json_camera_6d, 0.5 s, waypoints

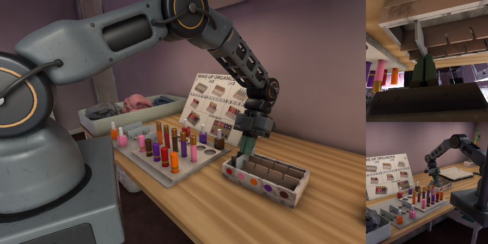R 193 84 569, -26 97 1, 71 20 -68, 2. Base. Camera 358, -5 -94 -33
{"arm": {"position": [0.193, 0.084, 0.569], "rotation": [0.660, 0.165, 0.733, 0.706, 0.197, -0.680], "gripper": 0.002}, "base": [0.000, 0.000, 0.000]}

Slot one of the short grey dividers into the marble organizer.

{"arm": {"position": [0.194, 0.101, 0.575], "rotation": [0.660, 0.164, 0.733, 0.706, 0.197, -0.680], "gripper": 0.000}, "base": [0.000, 0.000, 0.000]}
